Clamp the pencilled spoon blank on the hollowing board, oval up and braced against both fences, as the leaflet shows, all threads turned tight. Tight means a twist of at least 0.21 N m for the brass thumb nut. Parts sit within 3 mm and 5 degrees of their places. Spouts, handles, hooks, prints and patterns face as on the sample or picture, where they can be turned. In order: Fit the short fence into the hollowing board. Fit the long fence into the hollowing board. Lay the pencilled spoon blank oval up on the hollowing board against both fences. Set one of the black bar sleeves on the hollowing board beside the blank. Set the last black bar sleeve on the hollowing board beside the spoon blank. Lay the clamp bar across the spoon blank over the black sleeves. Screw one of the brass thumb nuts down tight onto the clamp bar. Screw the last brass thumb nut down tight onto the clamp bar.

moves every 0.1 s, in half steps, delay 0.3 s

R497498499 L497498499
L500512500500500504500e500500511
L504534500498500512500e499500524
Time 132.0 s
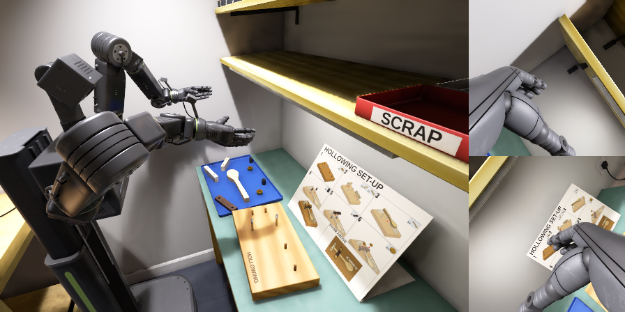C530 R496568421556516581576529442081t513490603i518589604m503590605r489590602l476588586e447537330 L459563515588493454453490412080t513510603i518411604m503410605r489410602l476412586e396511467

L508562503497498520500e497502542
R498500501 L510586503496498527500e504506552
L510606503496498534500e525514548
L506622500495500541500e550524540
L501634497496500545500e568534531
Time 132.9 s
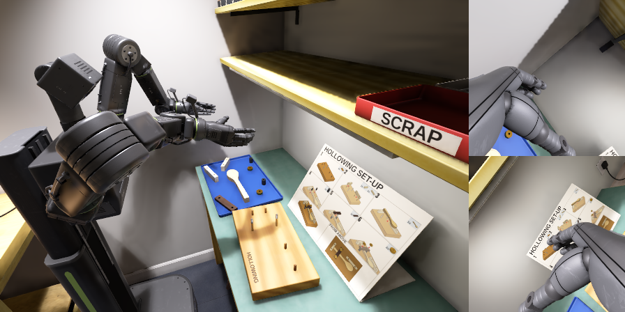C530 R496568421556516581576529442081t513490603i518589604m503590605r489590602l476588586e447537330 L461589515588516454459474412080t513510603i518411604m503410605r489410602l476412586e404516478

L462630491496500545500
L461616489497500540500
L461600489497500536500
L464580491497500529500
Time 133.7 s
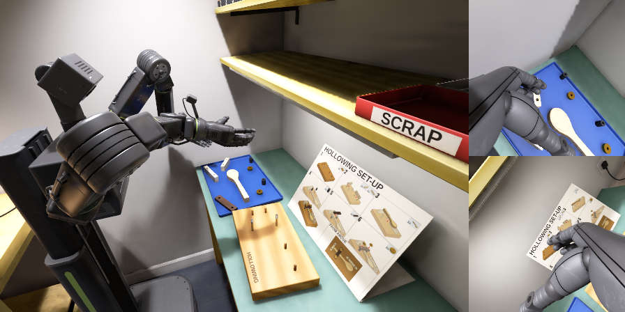C530 R496568421556516581576529442081t513490603i518589604m503590605r489590602l476588586e447537330 L453626513574548453475456414080t513510603i518411604m503410605r489410602l476412586e422530484

hold
hold
hold
hold
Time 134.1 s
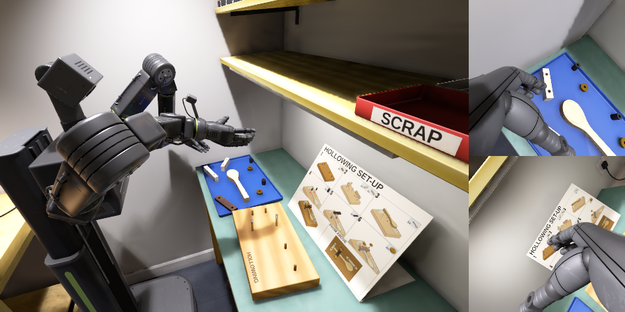C530 R496568421556516581576529442081t513490603i518589604m503590605r489590602l476588586e447537330 L450632512570553453478453415080t513510603i518411604m503410605r489410602l476412586e425533485

L497498499
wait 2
L497498499
R497496499 L497494499e495494504
R497488499e501490502 L497488499e495486504
R497476499e501478502 L497476499e497476503
R496464500e501466502 L498464501e501466502
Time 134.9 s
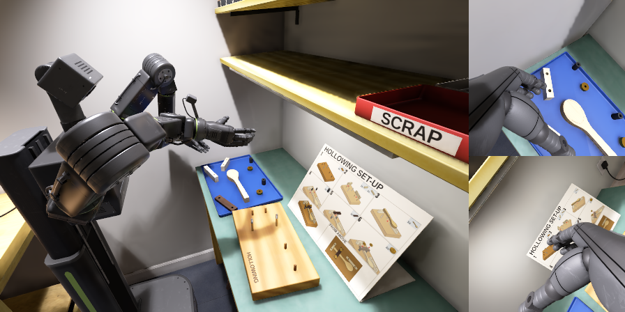C530 R496568421556516581576529442081t513490603i518589604m503590605r489590602l476588586e447537330 L450632512570553453478453415080t513510603i518411604m503410605r489410602l476412586e425533484

R497450499e503454501 L498452501e500454500
R497440499e500446500 L498440501e497442497
R497430499e497442499 L497432499e493434494
R497434499e498442501 L497434499e495436493
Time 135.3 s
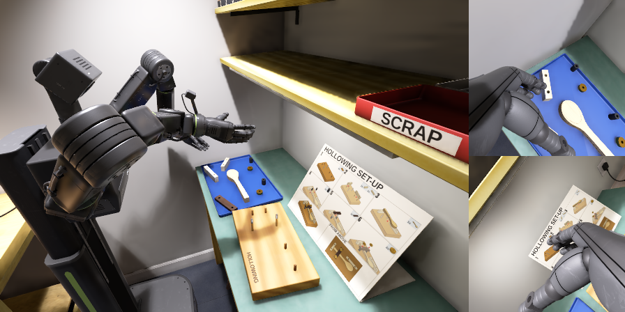C530 R496563421556516581576529442081t513490603i518589604m503590605r489590602l476588586e447532330 L450627512570553453478453415080t513510603i518411604m503410605r489410602l476412586e424527485

R497438499e500444500 L497438499e499440496
R498440501e501444502 L497440499e499442498
R498440501e501444502 L498440501e499442498
R498442501e503444501 L498444501e502444499
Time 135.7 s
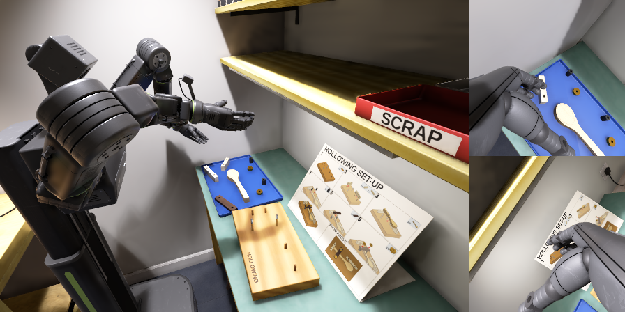C530 R496554421556516581576529442081t513490603i518589604m503590605r489590602l476588586e446525329 L450618512570553453478453415080t513510603i518411604m503410605r489410602l476412586e423520484

R497442499e503444501 L497442499e502444499
R497442499e503444501 L497442499e502442499
R497442499e503444501 L497442499e502444499
R497442499e501444502 L497442499e500444500
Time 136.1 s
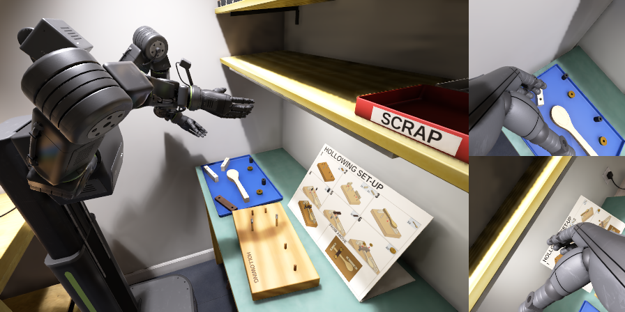C530 R496544422556516581576529442081t513490603i518589604m503590605r489590602l476588586e446514329 L450608512570553453478453415080t513510603i518411604m503410605r489410602l476412586e423508484

R497444499e503444501 L497444499e503446501
R497440499e501442502 L497440499e500442500
R496440500e503442501 L498440501e502442499
R496442500e503442501 L498442501e503444501
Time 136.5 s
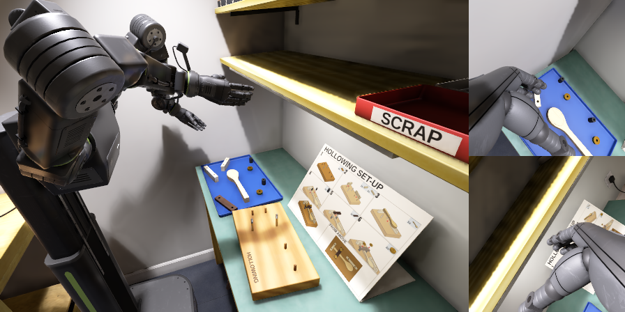C530 R496535421556516581576529442081t513490603i518589604m503590605r489590602l476588586e446505329 L450599512570553453478453415080t513510603i518411604m503410605r489410602l476412586e423499484

R496442500e503444501 L498442501e503444501
R497442499e503444501 L497442499e500442500
R497442499e501444502 L499442498e500442500
R497442499e501444502 L497444499e502444499
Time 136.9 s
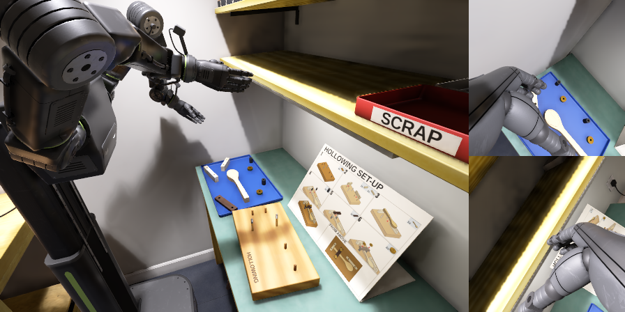C530 R496527421556516581576529442081t513490603i518589604m503590605r489590602l476588586e446498329 L450591512570553453478453415080t513510603i518411604m503410605r489410602l476412586e423492484

R497446499e503446501 L497446499e504448500
R497454499e506448504 L497454499e509454505
R497466499e506458504 L497466499e509466507
L498480501
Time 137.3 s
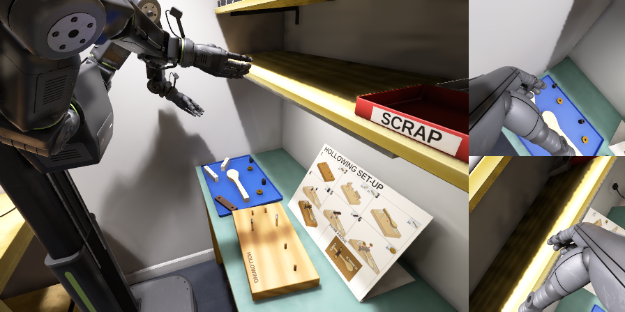C530 R496517421556516581576529442081t513490603i518589604m503590605r489590602l476588586e446487329 L450581512570553453478453415080t513510603i518411604m503411605r489410602l476412586e423481484

R498490501 L498490501
hold
hold
hold
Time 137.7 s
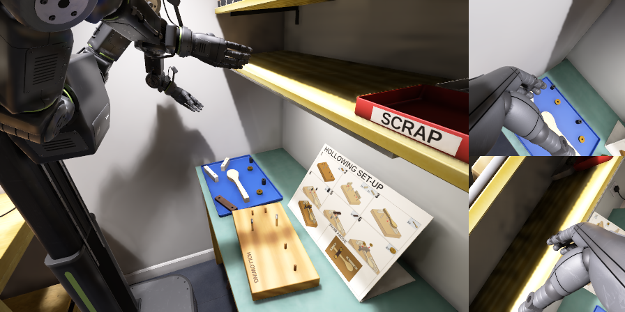C530 R496513421556516581576529442081t513490603i518589604m503590605r489590602l476588586e447482330 L450577512570553453478453415080t513510603i518411604m503410605r489410602l476412586e424477485

hold
hold
B501499495
B504497484
B507494470
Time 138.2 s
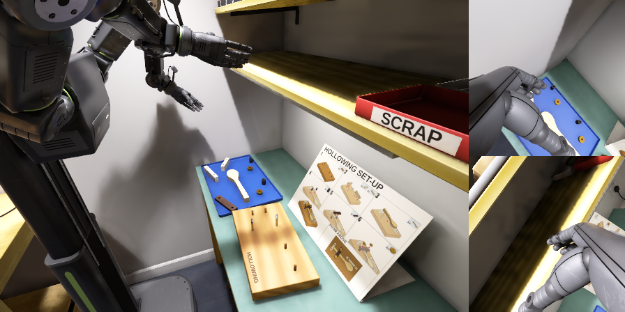C530 R496513422556516581576529442081t513490603i518589604m503590605r489590602l476588586e447481330 L450577512570553453478453415080t513510603i518411604m503410605r489410602l476412586e424477485

B510492456
B512490445
B514488437
B516486430
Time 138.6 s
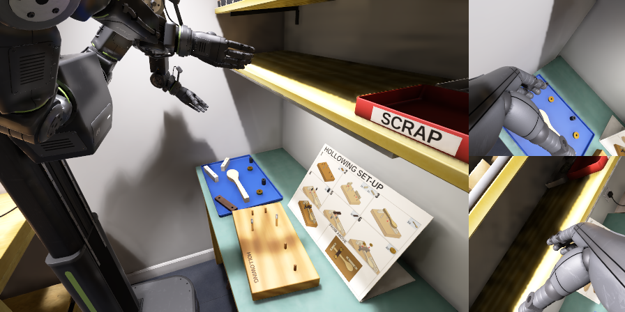C530 R499512410563516576571529436081t513490603i518589604m503590605r489590602l476588586e443481322 L461577505566553447471453417080t513510603i518411604m503410605r489410602l476412586e433477478

B517485426
B517485424
B516485425
B515486429
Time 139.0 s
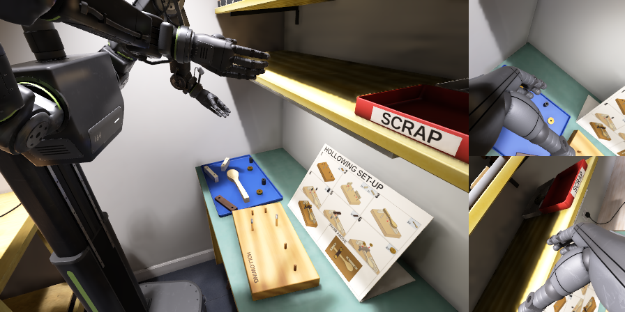C530 R505513383575516564558529424081t513490603i518589604m503590605r489590602l476588586e435481309 L483577482556553436457453423080t513510603i518411604m503410605r489410602l476412586e448477465

B514487436
B513489444
B511491455
B507494468
